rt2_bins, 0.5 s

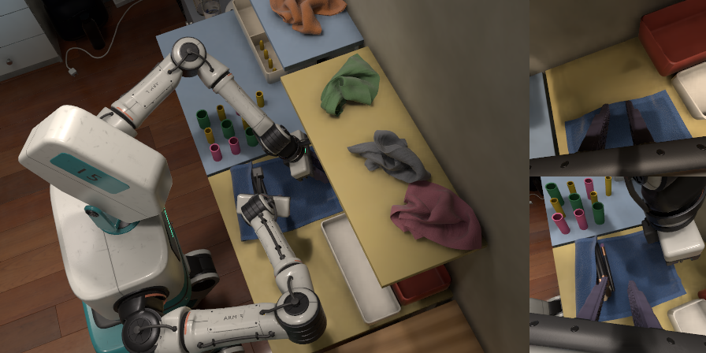R 405 73 103, 23 48 -85, 89 -45 -1, 40. L 587 119 40, 48 -12 -87, -24 -97 0, 32. Base. Camera 267 -600 1515, 9 46 -88, 93 -35 -9

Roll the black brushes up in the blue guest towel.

0 91 153 118 144 117 184 176 128 126 127 128 128 128 191 128 128 128
